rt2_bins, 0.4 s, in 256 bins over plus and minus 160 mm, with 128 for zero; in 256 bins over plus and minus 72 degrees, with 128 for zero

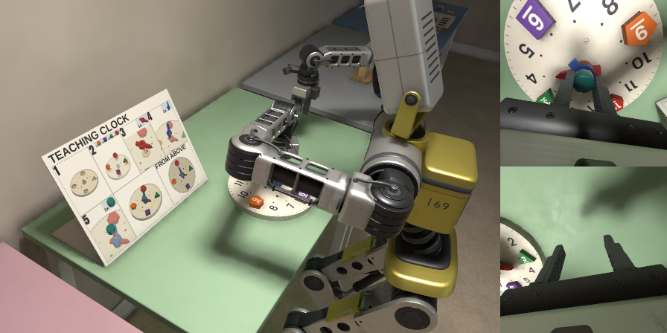R 350 -360 122, 0 0 -100, -17 -99 0, 62. L 350 -81 64, 0 0 -100, 89 46 0, 29. Base. Camera 117 924 845, 24 -77 -60, -93 -35 8

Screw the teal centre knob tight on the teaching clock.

0 128 128 128 128 128 128 111 128 128 128 128 128 128 153 128 128 128
